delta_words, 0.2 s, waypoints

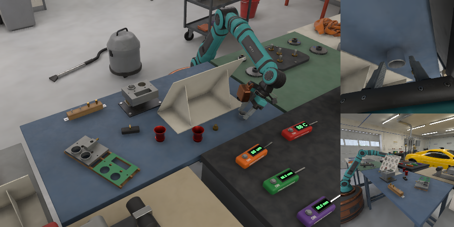R 357 996 1254, -55 83 -12, 21 0 -98, 54. Base. Camera 1030, 0 62 78, 100 0 0

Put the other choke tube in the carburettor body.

R down 12 B500501500
